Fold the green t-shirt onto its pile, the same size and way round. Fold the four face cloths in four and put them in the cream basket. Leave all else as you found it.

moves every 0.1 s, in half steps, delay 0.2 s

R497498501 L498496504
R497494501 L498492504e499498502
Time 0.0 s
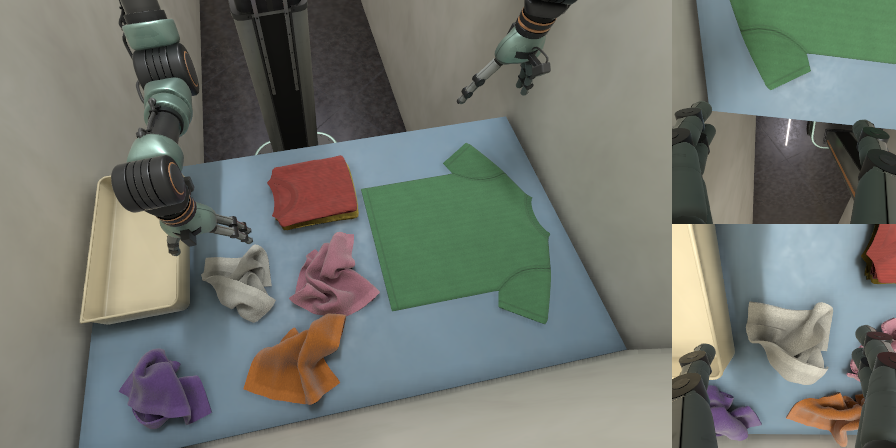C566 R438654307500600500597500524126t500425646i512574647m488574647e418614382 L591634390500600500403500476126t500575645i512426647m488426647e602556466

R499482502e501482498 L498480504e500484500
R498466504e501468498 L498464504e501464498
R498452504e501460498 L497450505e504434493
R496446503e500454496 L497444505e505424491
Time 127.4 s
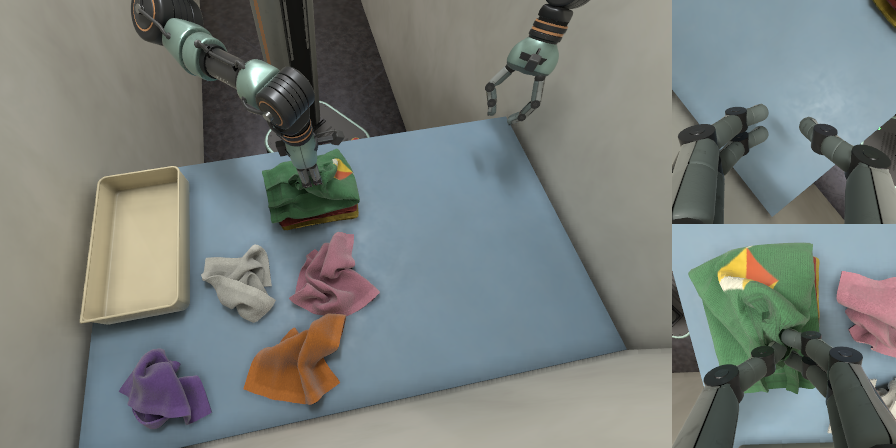C566 R489653347510599502519500402000t500494646i512506648m488507647e423598399 L596639378483590459416508553029t500523645i512478647m488478647e565577470

R534486521498500508500
R532488520497500505500
R532488520497500505500
R531490519499500506500
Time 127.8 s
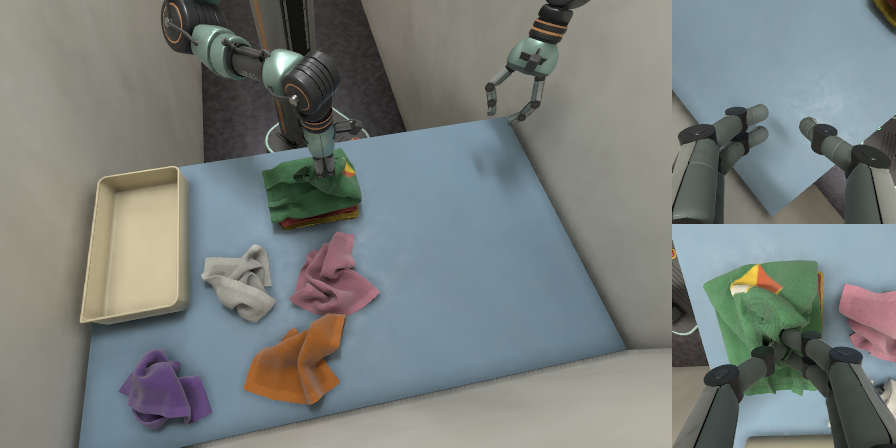C566 R496650351504600501519500402000t500494646i512506648m488507647e433604401 L596639378483590459416508553029t500523645i512478647m488478647e565577470

R530494516499500506500
R520496513
hold
hold
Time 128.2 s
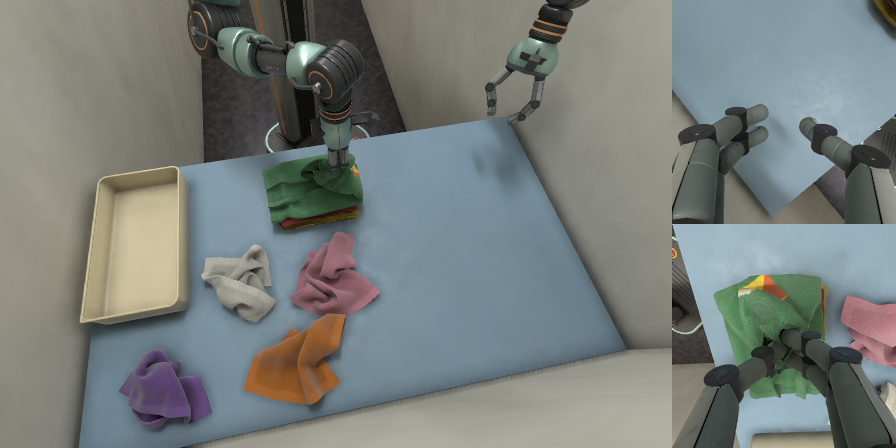C566 R502649354500600500519500402000t500494646i512506648m488507647e443609405 L596639378483590459416508553029t500523645i512478647m488478647e565577470

hold
hold
hold
R483502498500500496500
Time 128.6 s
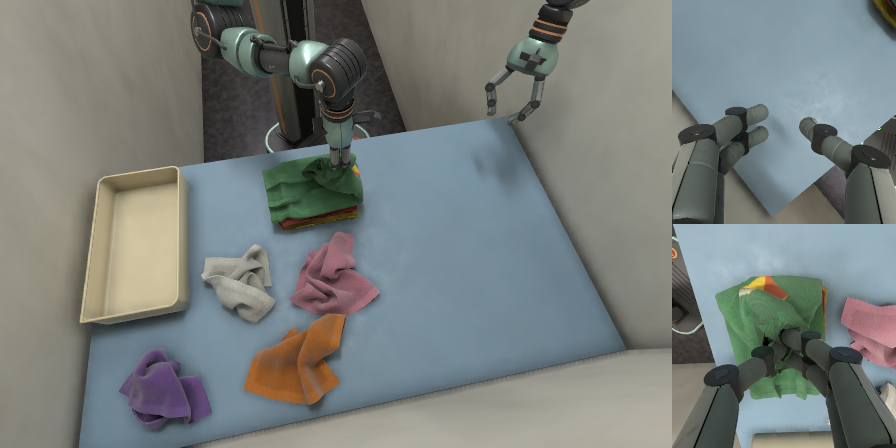C566 R503649355500600500519500402000t500494646i512506648m488507647e444609405 L596639378483590459416508553029t500523645i512478647m488478647e565577470

R466506495501500494500
R458510493502500492500
R460512494503500490500
R462514495503500490500
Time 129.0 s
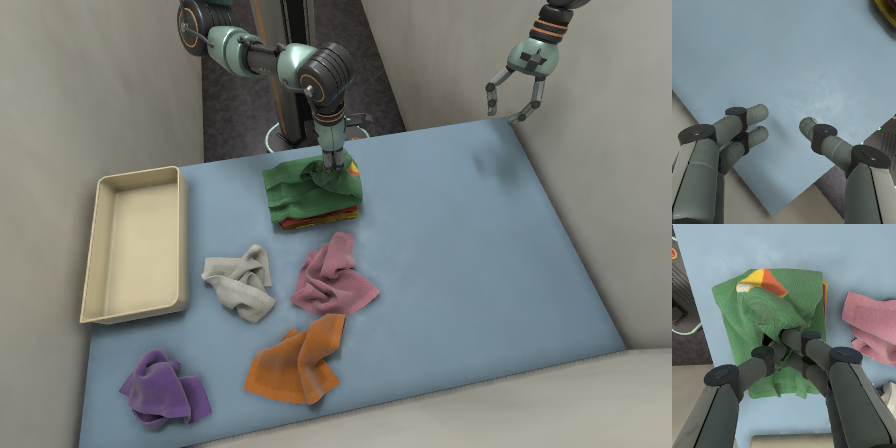C566 R498650354503600501519500402000t500494646i512506648m488507647e438607404 L596639378483590459416508553029t500523645i512478647m488478647e565577470

R466516495500500491500
R468520496501500494500
R466522495
R466526495
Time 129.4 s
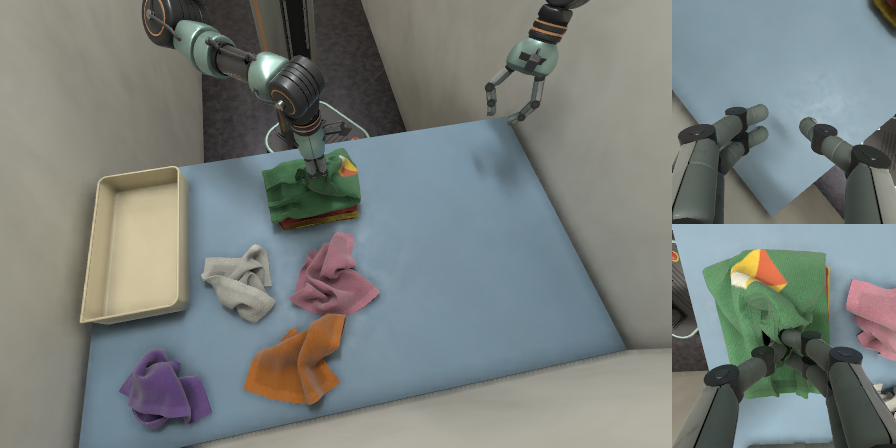C566 R491654352509600502519500402000t500494646i512506648m488507647e425602402 L596639378483590459416508553029t500523645i512478647m488478647e565577470

R468532496
R476532498
R483530498
R491530500
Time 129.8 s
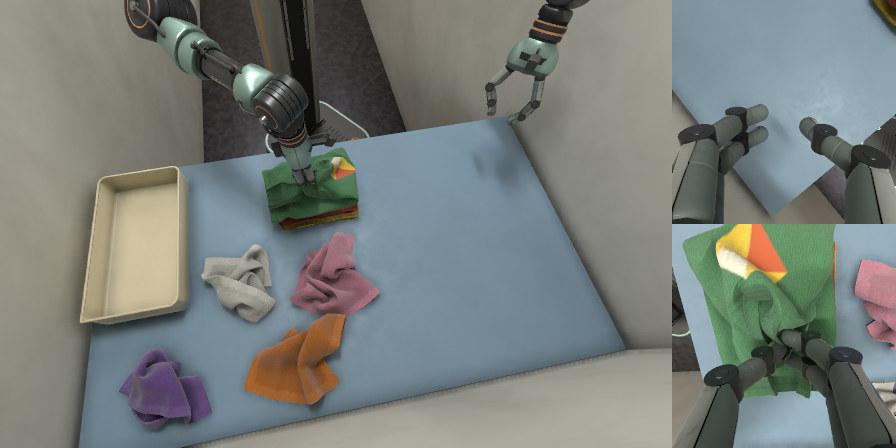C566 R484660350510599503519501402000t500494646i512506648m488507647e419599402 L596639378483590459416508553029t500523645i512478647m488478647e565577470

R496530503
R498528504
R498526504
R501514503
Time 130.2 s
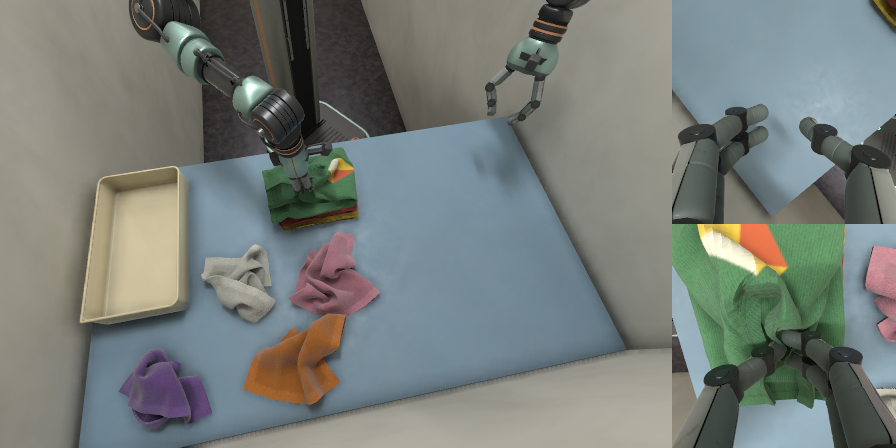C566 R482667350510599503519501402000t500494646i512506648m488507647e420600404 L596639378483590459416508553029t500523645i512478647m488478647e565577470

hold
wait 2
Rt500527483i500479488m500480489
Rt500502495i500502497m500503497
Rt500471500i500523500m500523500
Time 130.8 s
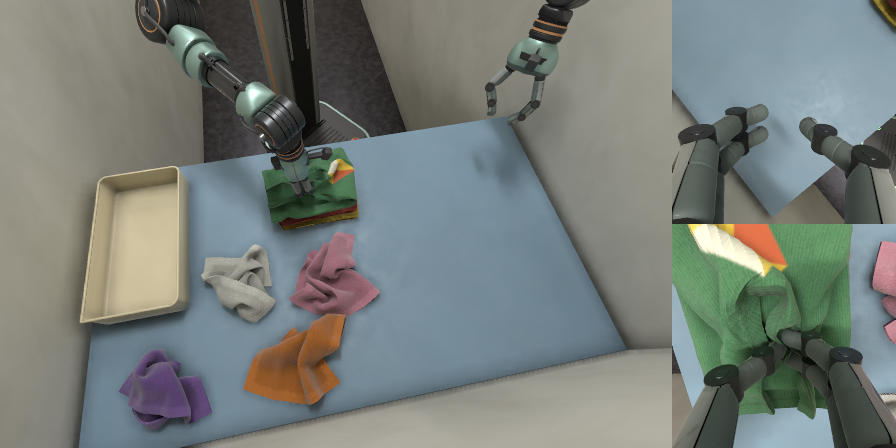C566 R482670350510599503519501402000t500494646i512506648m488507647e421602405 L596639378483590459416508553029t500523645i512478647m488478647e565577470

Rt500463500i500537500m500531501
Rt500462501i500539500m500538500
Rt500477499i500525499m500524499
Rt500490499i500511499
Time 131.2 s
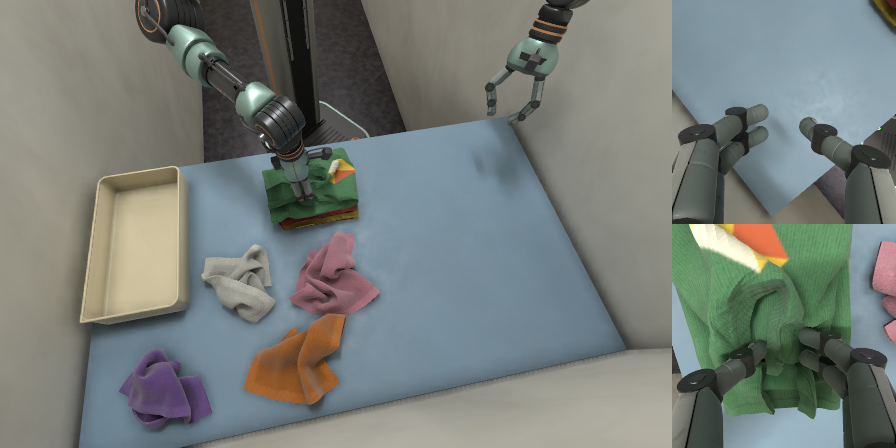C566 R482670350510599503519501402043t500468647i512529648m488528648e421602405 L596639378483590459416508553029t500523645i512478647m488478647e565577470

Ri500502500
Rm500501500
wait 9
R498498504
hold
R496498503
R495496504
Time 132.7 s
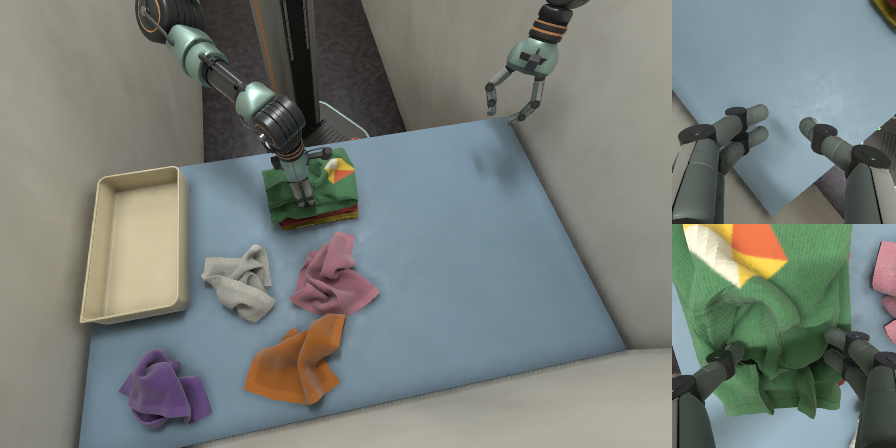C566 R482670350510599503519501402075t500453645i512545647m488546646e421602405 L596639378483590459416508553029t500523645i512478647m488478647e565577470

R494496506
R494498506
R493498505
R492496507
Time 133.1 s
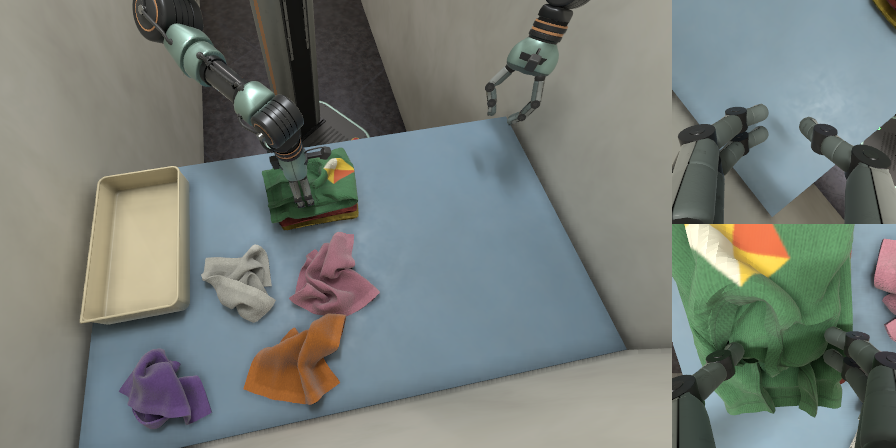C566 R482670350510599503519501402075t500453645i512545647m488546646e420601405 L596639378483590459416508553029t500523645i512478647m488478647e565577470

R492496507
R493498505
R493498505
R493496505
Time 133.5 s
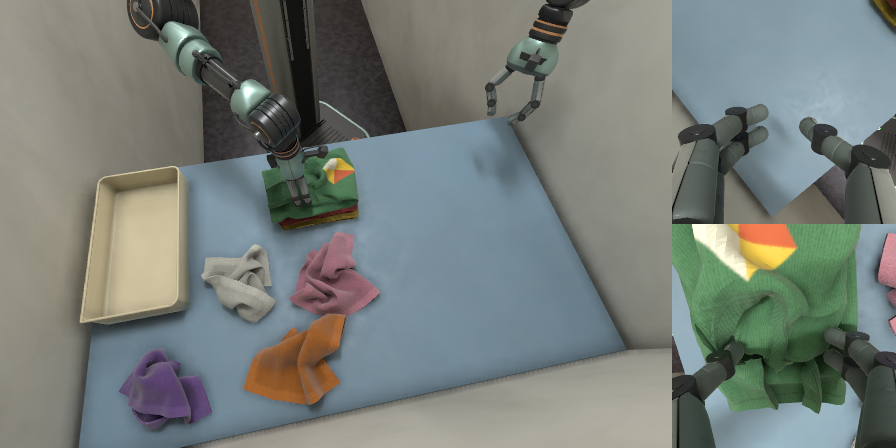C566 R480670351510599503519501402075t500453645i512545647m488546646e418600405 L596639378483590459416508553029t500523645i512478647m488478647e565577470

R495490504
R495484504
R495472504
R494460503
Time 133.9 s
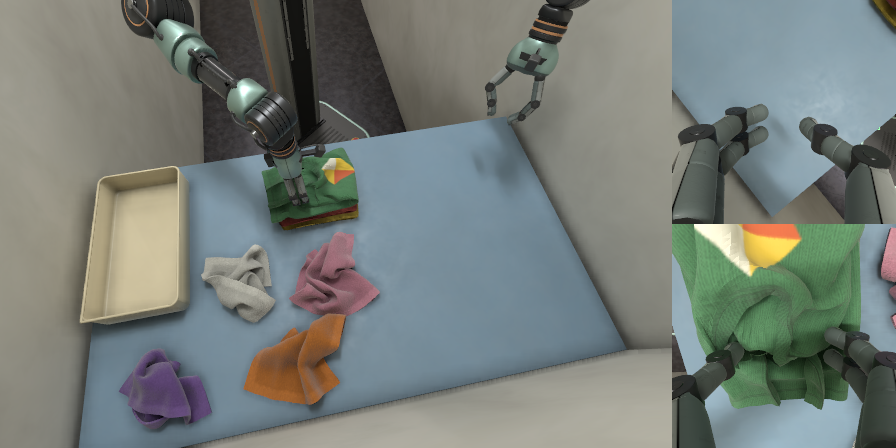C566 R479670352510599503519501402076t500453645i512545647m488546646e416599405 L596639378483590459416508553029t500523645i512478647m488478647e565577470

R494448503
R496442503
R498454504
R498474504
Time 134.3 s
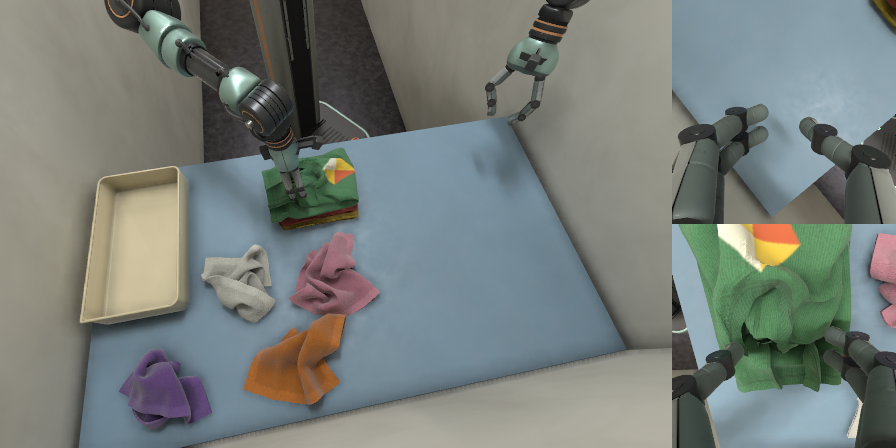C566 R478662352510599503519501402076t500453645i512545647m488546646e412594402 L596639378483590459416508553029t500523645i512478647m488478647e565577470

hold
hold
hold
R497500510498488499500t500508500i500492500m500491500
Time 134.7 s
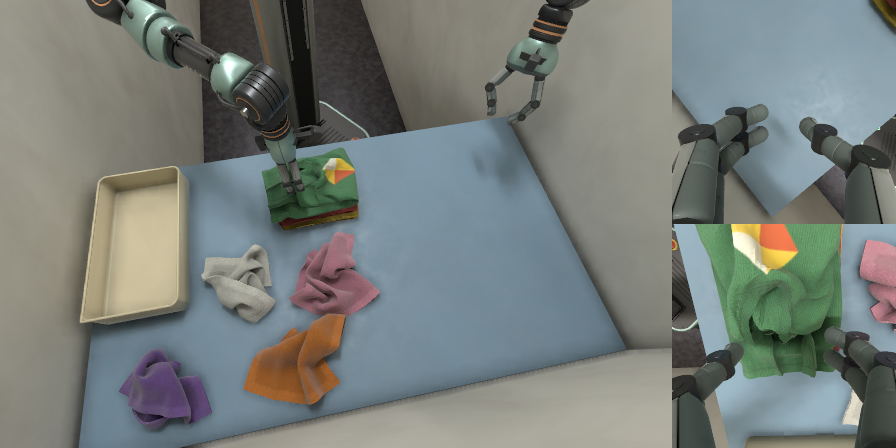C566 R477656352510599503519501402076t500453645i512545647m488546646e409589399 L596639378483590459416508553029t500523645i512478647m488478647e565577470

R493502517496474498500t500512500i500488500m500488500
R491502520496468498500t500512500m500488500
R490502522496468498500t500512500i500488500m500488500
R492502523496468498500t500512500i500488500m500488500
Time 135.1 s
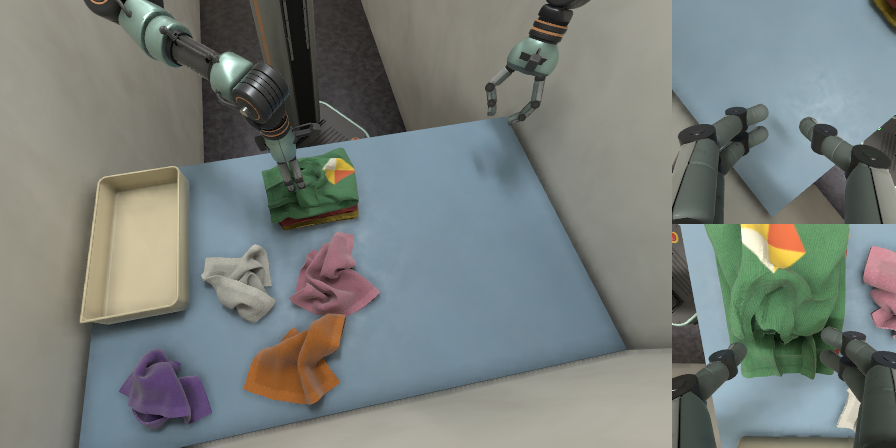C566 R477657353510599503527500404064t500459646i512540647m488540647e407588399 L596639378483590459416508553029t500523645i512478647m488478647e565577470

R493502521496468498500t500512500i500487500m500488500
R491500520496470498500t500506500i500496500m500496500
R491500520496468498500t500509498i500493498m500493499
R490502522496468498500t500503500i500496500m500497500
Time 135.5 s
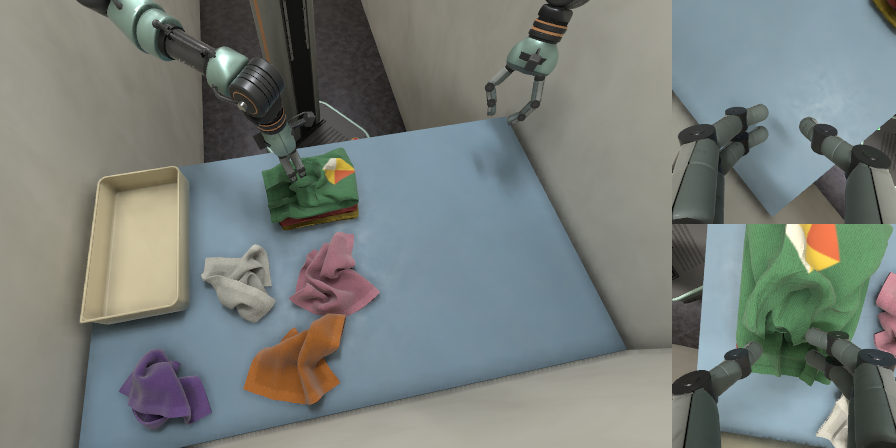C566 R475658357511599503549497413036t500473646i512526647m488526647e404584400 L596639378483590459416508553029t500523645i512478647m488478647e565577470

R491502520496468498500t500504500i500495500m500495500
R490502522496468498500t500506499i500495499m500495499
R491502520496468498500t500517494i500487496m500487496
R491502520497470496500t500503499i500497499m500497499
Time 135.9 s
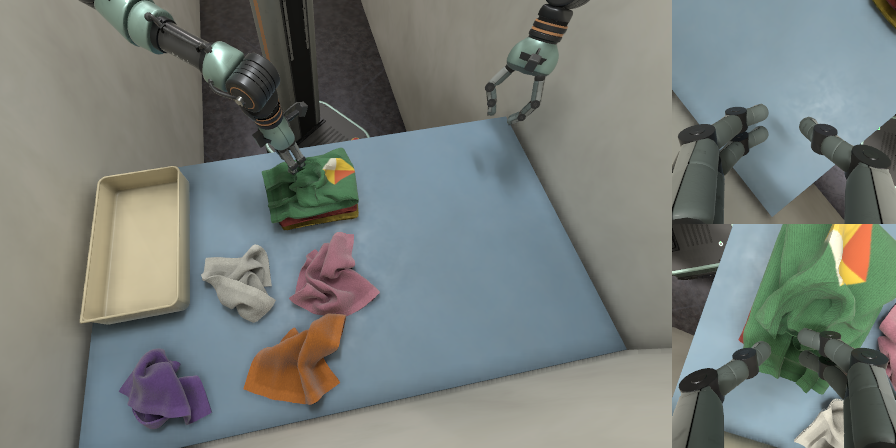C566 R473659361512599503568494427025t500479645i512520647m488521646e401580400 L596639378483590459416508553029t500523645i512478647m488478647e565577470

R491502520496470498500t500495502i500503501m500502501
R493500521496470498500
R493500521496470498500
R494500515498480499500
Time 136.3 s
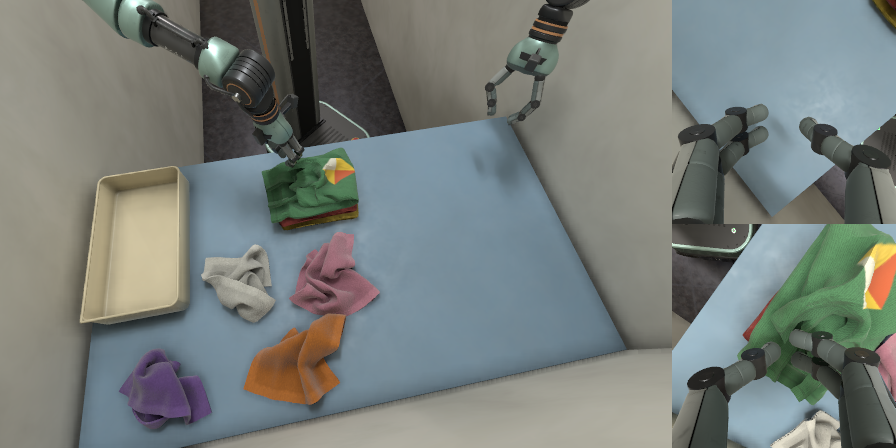C566 R472660365513599503583491445012t500486643i512514645m488515645e398575399 L596639378483590459416508553029t500523645i512478647m488478647e565577470

hold
hold
hold
hold
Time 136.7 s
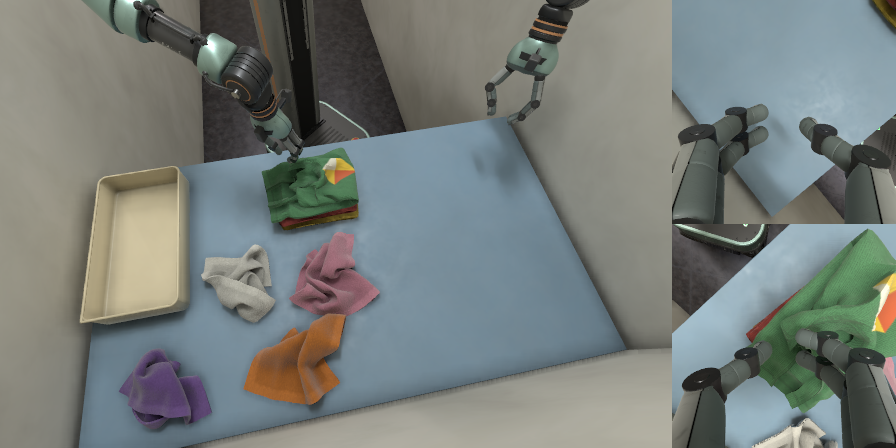C566 R471660367513599504590490457022t500480646i512519646m488519646e397573399 L596639378483590459416508553029t500523645i512478647m488478647e565577470

R503498504 B501500498
R504498505500498500500 B501500496
R509498505 B502499493
R513496505500496500500 B503499491
R517496507498496499500 B504499489
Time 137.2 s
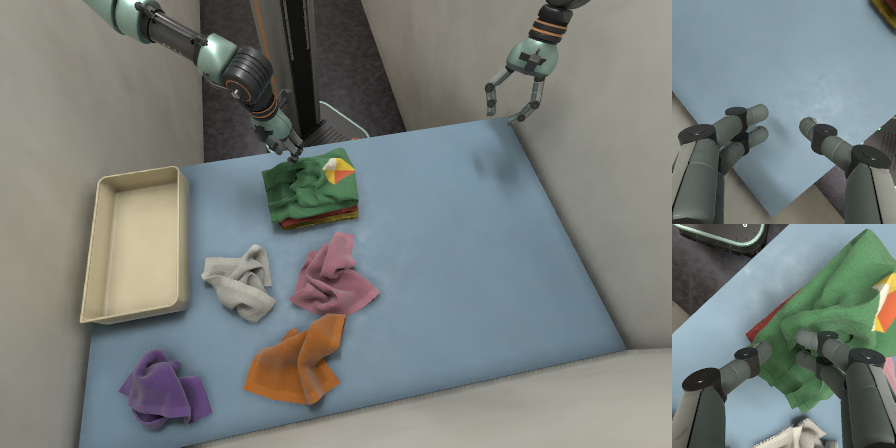C566 R471660368513599504590490457022t500480646i512519646m488519646e397575400 L596639378482590459416508554029t500523645i512478647m488478647e565577470

R519498508498494499500 B504499488
R522498510500494500500 B505499486
R524498511500494500500 B505499484
R527498513500494500500 B506498482
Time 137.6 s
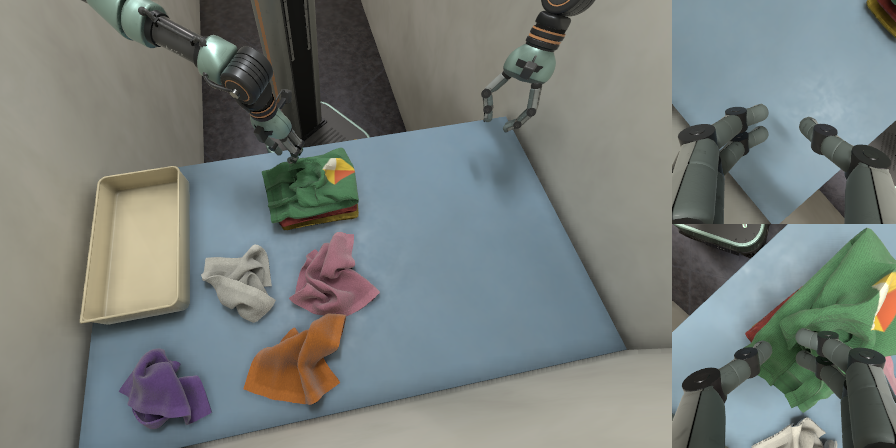C566 R471660367514599503590489457022t500480646i512519646m488519646e396581404 L593639373481590460418508556029t500523645i512478647m488478647e565576466

R530496512500492500500 B506498480
R531498510500492500500 B507498479
R533498511500492500500 B507498478
R534498514500490500500 B507498477
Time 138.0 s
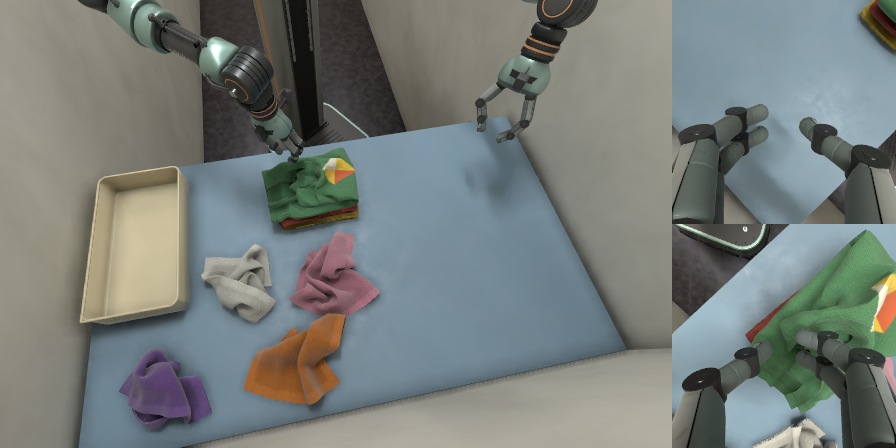C566 R471660367513599504590489457022t500480646i512519646m488519646e398591410 L587639365479590461421508560029t500523645i512478647m488478647e564577459

R535498515500490500500 B507498477
R537498516500490500500 B508498476
R537496516499490502500 B508498476
R536498513499490502500 B508498476
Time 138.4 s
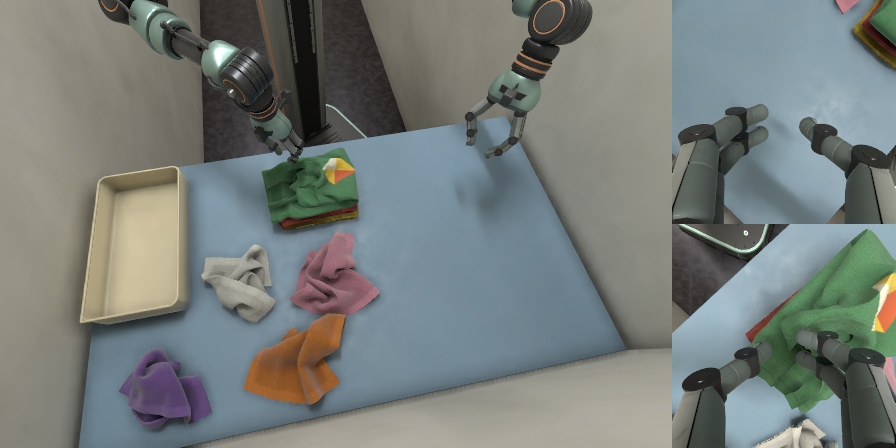C566 R471660367514599504590489457022t500480646i512519646m488519646e402600417 L579639355477590462425508566029t500523645i512478647m488478647e563577451

R538498514498490499500 B508497475
R536498513498490499500 B508497476
R534498512500492500500 B508498477
R534498514500492500500 B508498477
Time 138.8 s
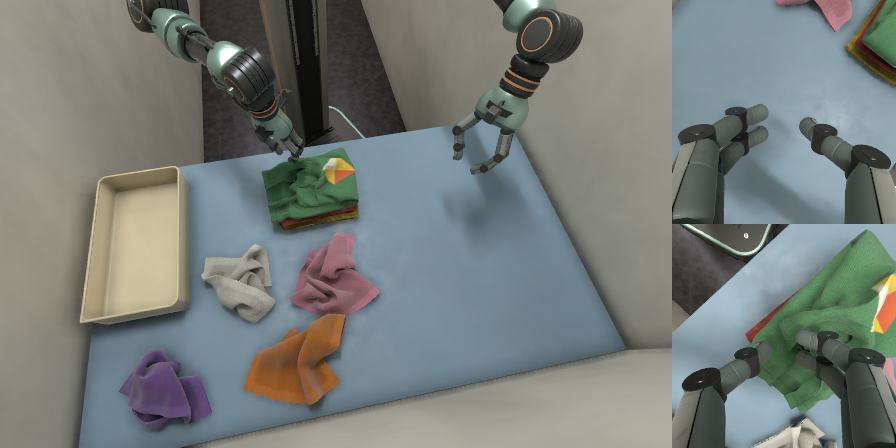C566 R471660367513599504590489458022t500480646i512519646m488519646e409609423 L570639345474590464430508571029t500523645i512478647m488478647e561577442

R534498512500492500500 B507498478
R533496511500492500500 B506498479
R530498512500492500500 B506499480
R526498512500492500500 B506499482
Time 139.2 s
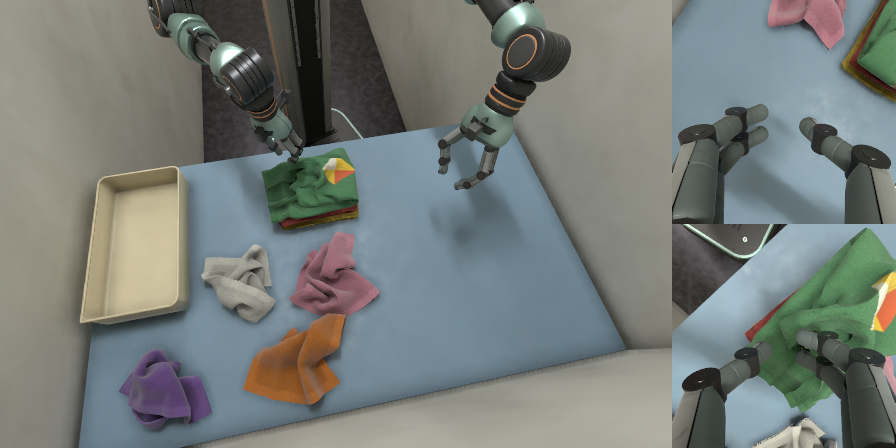C566 R471660367514599503590489457022t500480646i512519646m488519646e415614428 L561639337472590466435508575029t500523645i512478647m488478647e558577434

R526498512500494500500 B506498483
R525498509500494500500 B505498485
R519498506500494500500 B504499487
R515496506 B503499489
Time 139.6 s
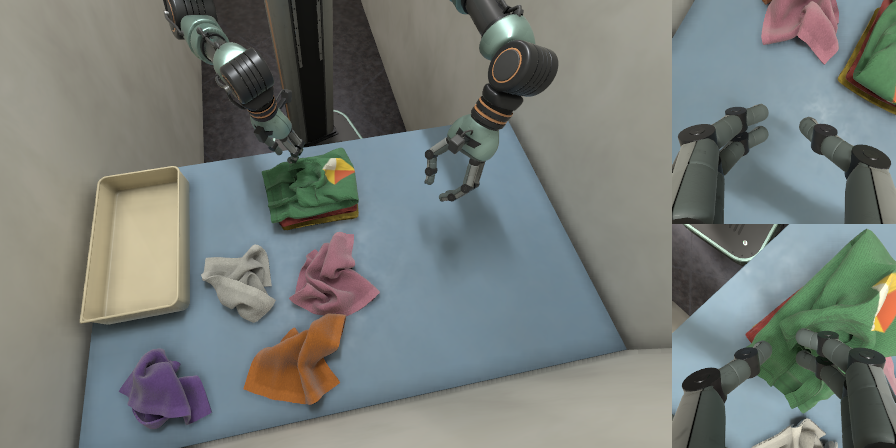C566 R471660367514599504590489457022t500480646i512519646m488519646e421617431 L553639330470590468439508579029t500523645i512478647m488478647e556577427

R514496508497496501500 B503499491
R510498508 B502500494
R506498506500498500500 B502500496
R505498503
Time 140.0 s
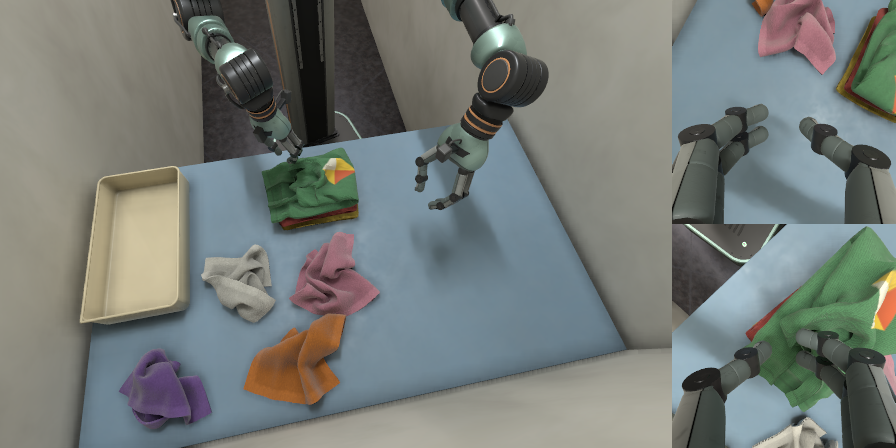C566 R471660367514599503590489457022t500480646i512519646m488519646e425619433 L548639326469590469442508581029t500523645i512478647m488478647e554577423

hold
hold
hold
R497502510493500492500
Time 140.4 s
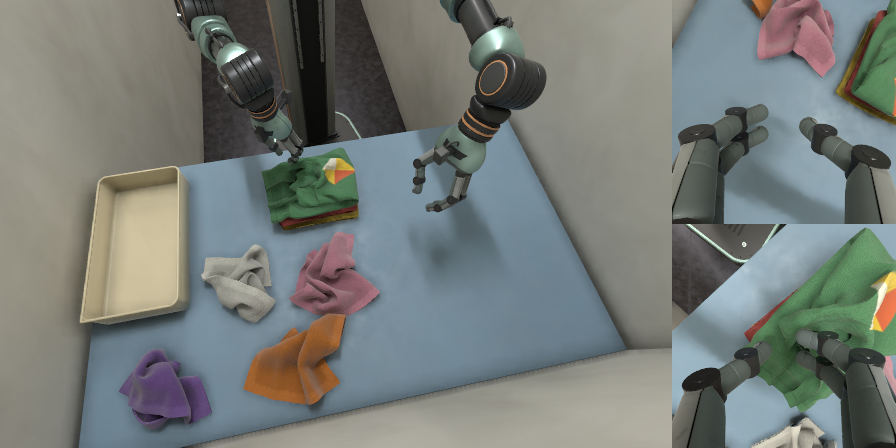C566 R471660367514599503590489457022t500480646i512519646m488519646e426619433 L547639326468590469442508581029t500523645i512478647m488478647e554577422

R494506515486500483500
R493508517484500480500
R494508515485500478500
R496510511483498477500
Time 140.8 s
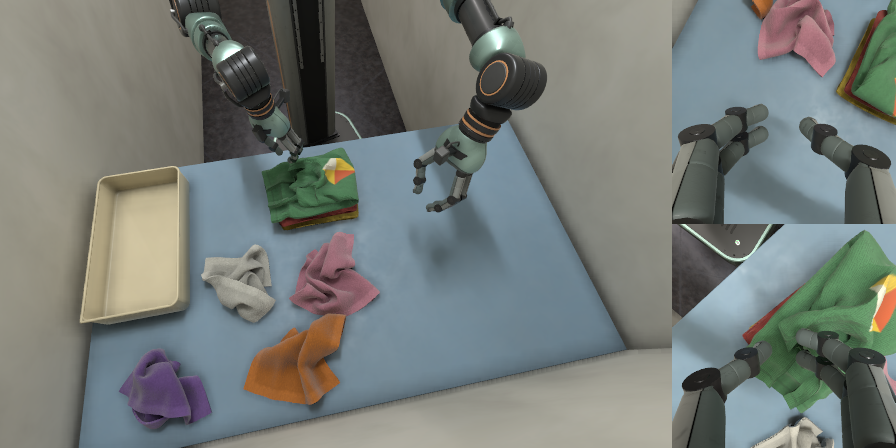C566 R471661368519598499589482458022t500480646i512519646m488519646e420618437 L547639326468590469442508581029t500523645i512478647m488478647e554577422

R497510510483498477500
R498512508484500480500
R499512506486500481500
R503514504489500487500
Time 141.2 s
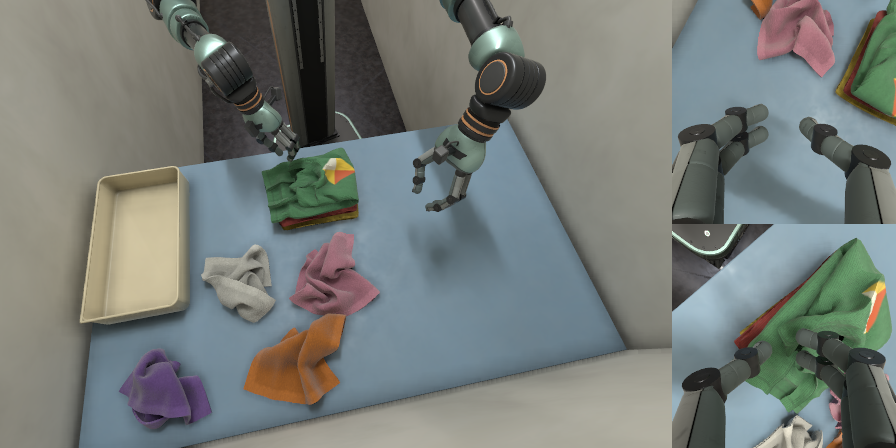C566 R470663370535593488585463462022t500480646i512519646m488519646e406613443 L547639326468590469442508581029t500523645i512478647m488478647e554576422

R504514500
R510518499
R515518497
R519520494
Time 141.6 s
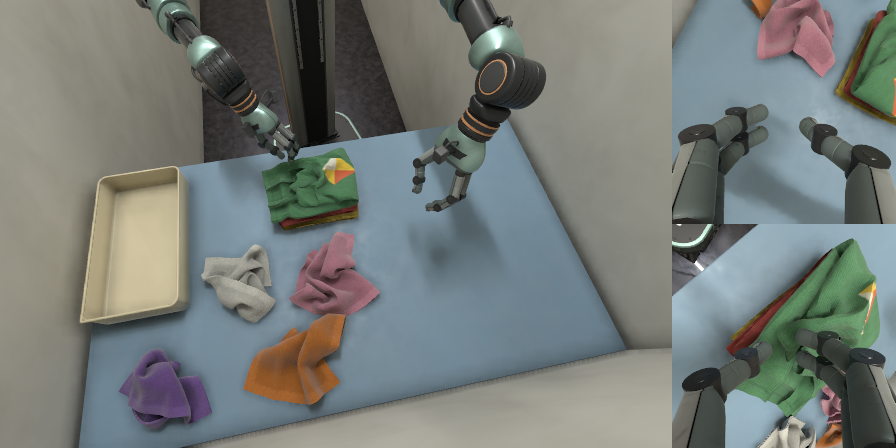C566 R470666370543588481581453465022t500480646i512519646m488519646e401610447 L547639326468590469442508581029t500523645i512478647m488478647e554576422

R519518494
R513510498
hold
hold
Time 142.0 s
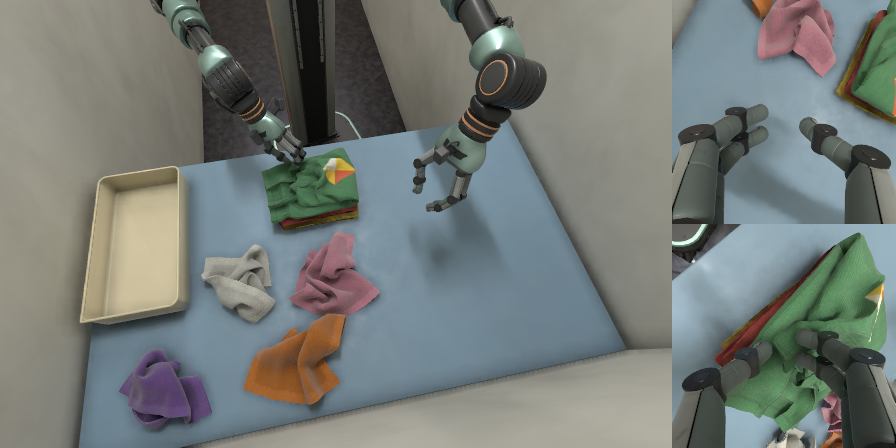C566 R474671369543588481581453465022t500480646i512519646m488519646e408614448 L547639326468590469442508581029t500523645i512478647m488478647e554576422

R499498502
Rt500505500i500497500m500497500
Ri500496500m500496500
Rt500506500i500496500
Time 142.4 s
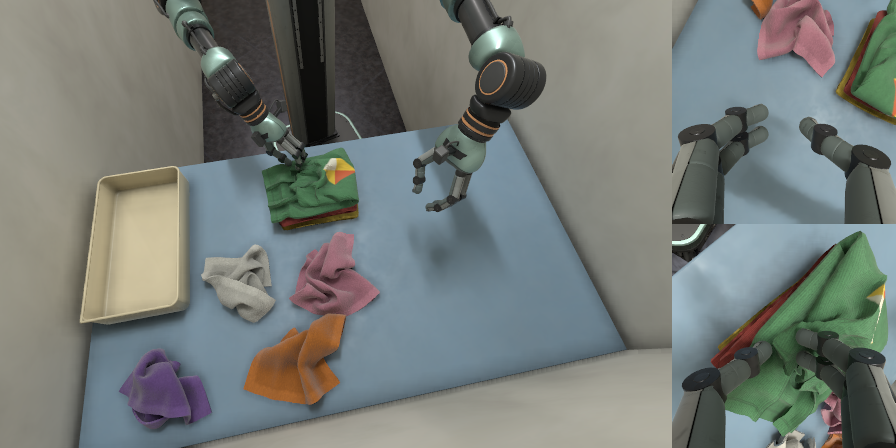C566 R474671369543588481581453465022t500480646i512519646m488519646e409614448 L547639326468590469442508581029t500523645i512478647m488478647e554576422

Rt500506500i500496500m500496500
R501498503t500506500i500496500m500496500
Rt500506500i500496500m500496500
Rt500506500i500496500m500496500
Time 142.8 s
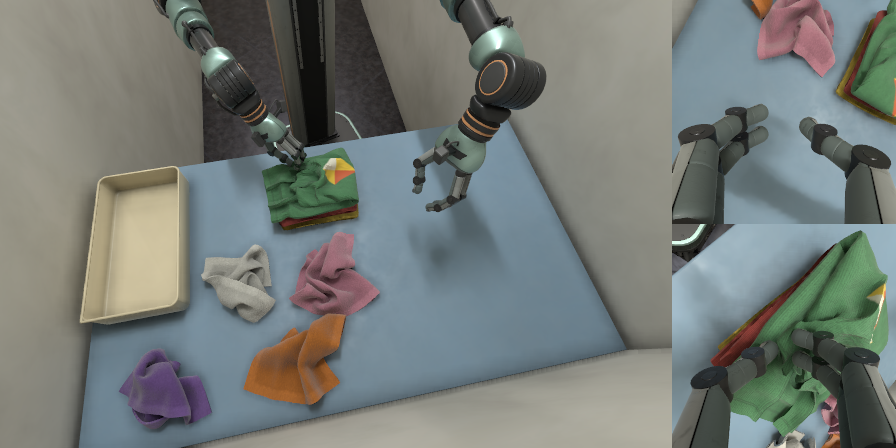C566 R474671369543588481581453465011t500487646i512515646m488515646e409614448 L547639326468590469442508581029t500523645i512478647m488478647e554576422

Rt500506500i500495500m500496500
Rt500506499i500495500m500495500
Rt500506499i500495500m500495500
Ri500495500m500495500
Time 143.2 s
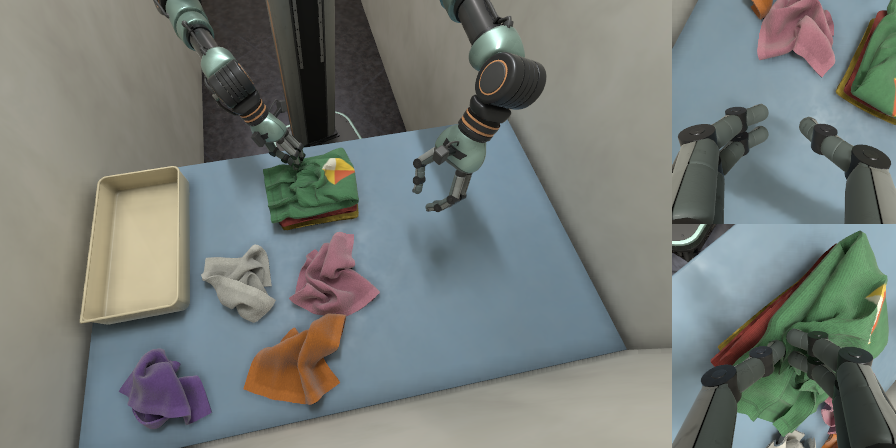C566 R474671369543588481581453465000t500493646i512510647m488510647e409614448 L547639326468590469442508581029t500523645i512478647m488478647e554576422

Ri500494500m500494500
Rt500501499i500493499m500493499
Rt500502499i500492499m500492499
Rt500509496i500493497m500493497
Rt500521489i500485492m500485492
Rt500531481i500477487m500477487
Rt500533478i500474485m500475485
hold
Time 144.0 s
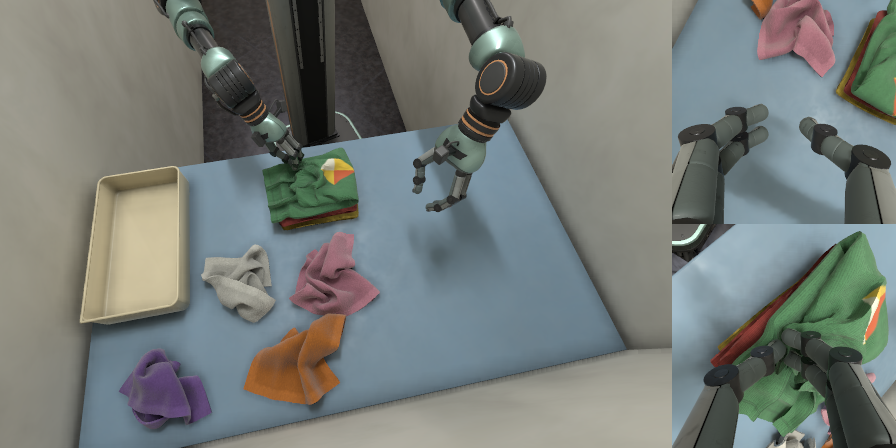C566 R474671369543588481581453465000t500494647i512506648m488506648e409614448 L547639326468590469442508581029t500523645i512478647m488478647e554576422

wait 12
R492492502
R483488502
R478488502
R480490503
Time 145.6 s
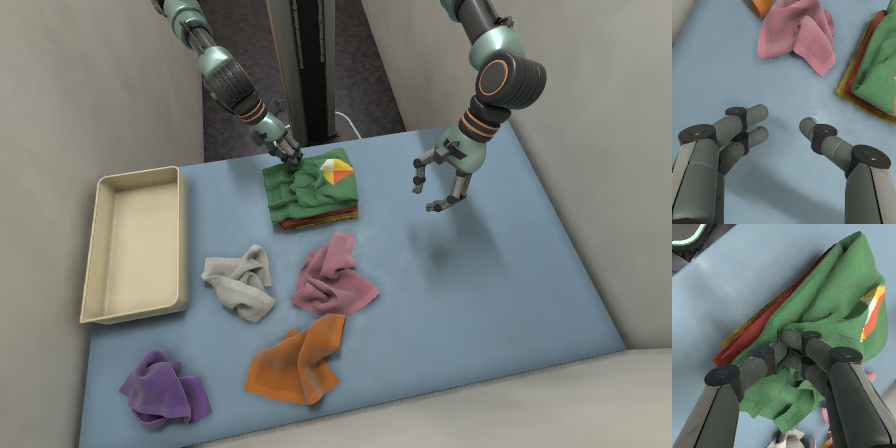C566 R473670369543588481581453465000t500494646i512506648m488506647e408614448 L547639326468590469442508581029t500523645i512478647m488478647e554576422

R480492503
R481494501
R481498501
R481500501
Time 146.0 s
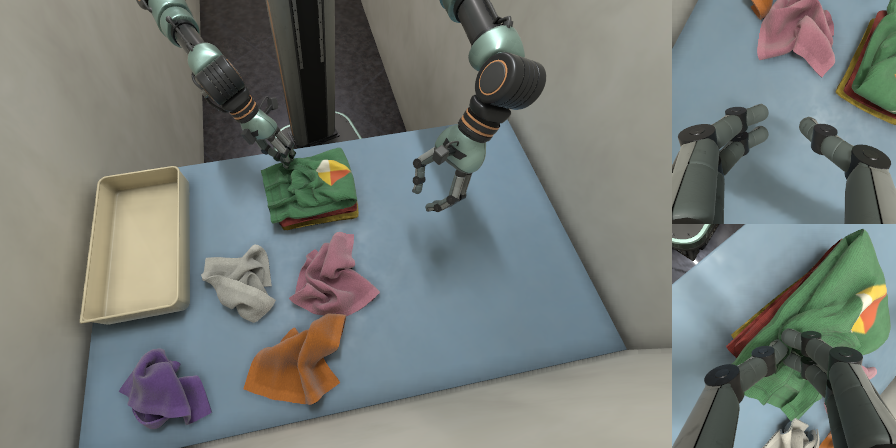C566 R469669369543588481581453465000t500494646i512506648m488506647e401611447 L547639326468590469442508581029t500523645i512478647m488478647e554576422

R483502502
R483506502
R484510500
R484510500
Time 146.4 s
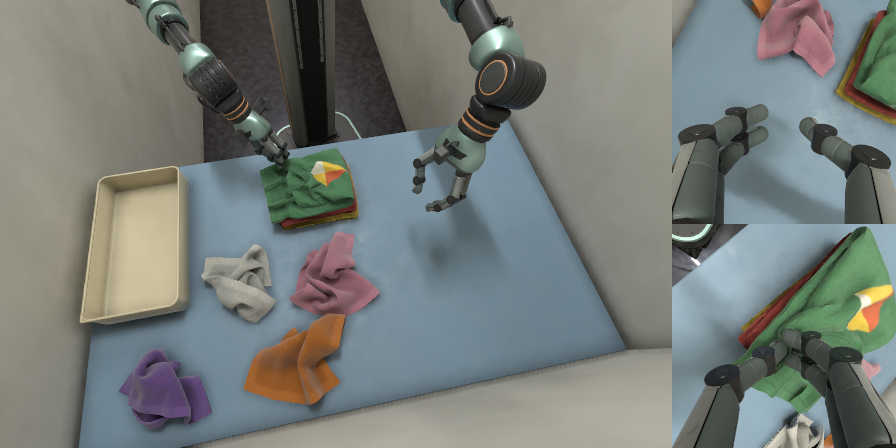C566 R465670368543588481581453465000t500494646i512506648m488506647e396608445 L547639326468590469442508581029t500523645i512478647m488478647e554576422

R490506501
hold
hold
hold
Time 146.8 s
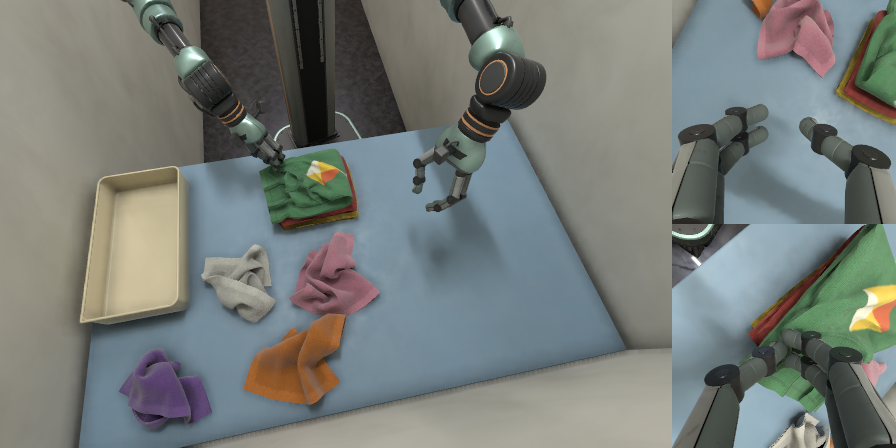C566 R462672368543588481581453465000t500494646i512506648m488506647e394606445 L547639326468590469442508581029t500523645i512478647m488478647e554576422

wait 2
R502498501 L503498504 B500500499
R504498500500498500500 L506498506 B500501497
R505498498 L508496507500498500500 B500501496
R508498498500498500500 L510498508 B499502495
R508498498500498500500 L512498507500496500500 B499502494
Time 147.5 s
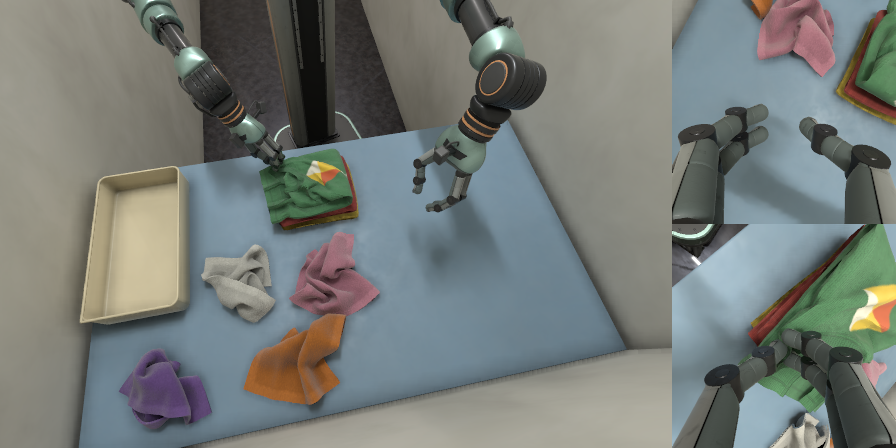C566 R462672368543588481581453465000t500494646i512506648m488506647e394606445 L547639326468590469443508582029t500523645i512478647m488478647e554576422

R508498498500498500500 L514496508 B499503492
R511498497500496500500 L516496509500496500500 B500503491
R513498493500496500500 L519498508500496500500 B499503489
R514498492500496500500 L520498509500496500500 B499503488
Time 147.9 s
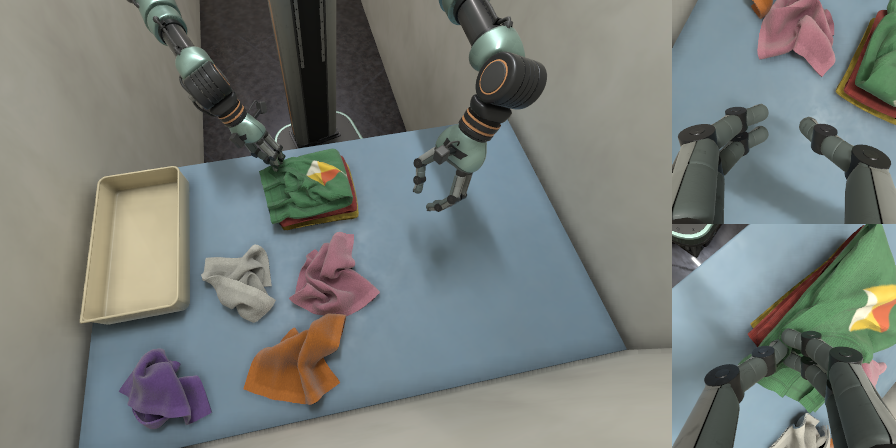C566 R462672368543588481581453465000t500494646i512506648m488506647e396608446 L547638326468590469442508581029t500523645i512478647m488478647e554578423

R515498493500494500500 L522498510500496500500 B499504487
R515498493500494500500 L524498511500494500500 B499504487
R518498492499494502500 L528498511500494500500 B499505485
R519496490499494502500 L528498511500494500500 B499505484
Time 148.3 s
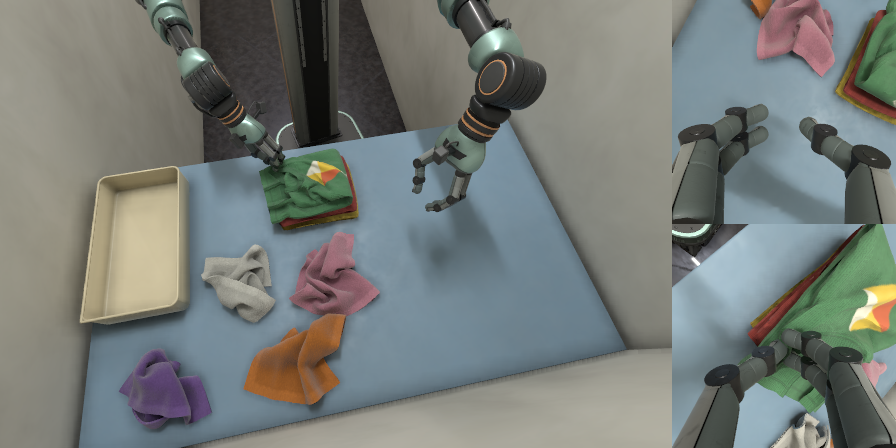C566 R462672368543588482581453465000t500494646i512506648m488506647e400610449 L547639326468590469443508582029t500523645i512478647m488478647e554581423

R519496490500494500500 L528496511500492500500 B498505483
R520498488500492500500 L533498511500492500500 B498505482
R522498489500492500500 L532498513498492499500 B498506481
R523498487500492500500 L533496511497492501500 B499506480
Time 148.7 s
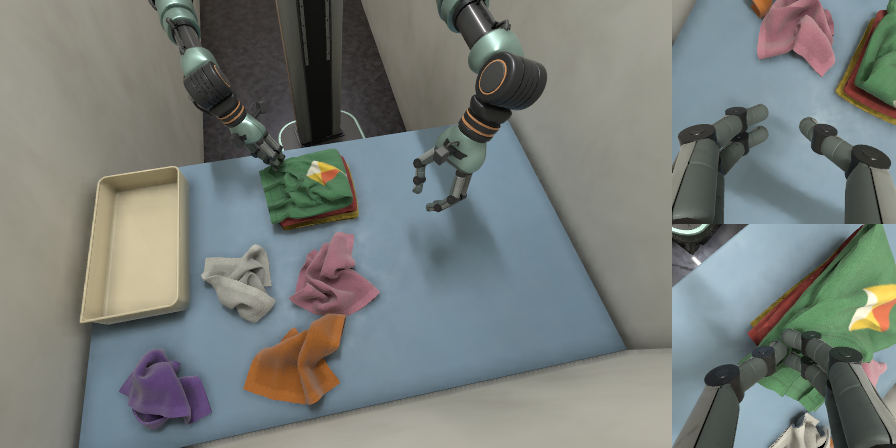C566 R462672368543588481581453465000t500494646i512506648m488506647e405613452 L547639326469590469442507581029t500523645i512478647m488478647e555584423

R526498487500492500500 L536498513499492502500 B498506480
R527498485500492500500 L539498512500492500500 B498507479
R527498485500492500500 L539498512500492500500 B498507478
R526498487500492500500 L540498515500492500500 B499507477
